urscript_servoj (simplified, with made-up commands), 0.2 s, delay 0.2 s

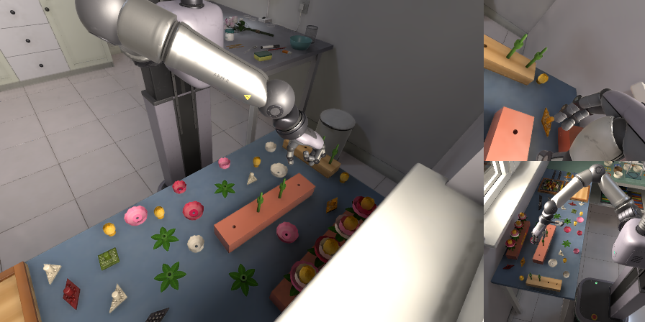R joints 126 32 43 99 -50 -27 -16, 525 -22 152, 0 0 -100, 56 83 0, 36, tips 13 15 104, 20 64 106, 6 64 105, -8 34 55. Torso joints 704. Base. Camera 723 -423 549, -51 50 -70, 66 75 6
servoj([2.2070, 0.5527, 0.7587, 1.7341, -0.8745, -0.4777, -0.2843])
rq_move(141)
set_thumb([0.013, 0.015, 0.104])
set_index([0.020, 0.064, 0.106])
set_middle([0.006, 0.064, 0.105])
set_ring([-0.008, 0.034, 0.055])
set_torso([0.704])
set_base([0.000, 0.000, 0.0000])

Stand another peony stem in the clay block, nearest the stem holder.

servoj([2.1722, 0.1839, 0.8117, 1.5529, -0.8239, -0.4234, -0.0735])
rq_move(140)
set_index([0.020, 0.063, 0.106])
set_base([0.000, 0.000, -0.0001])
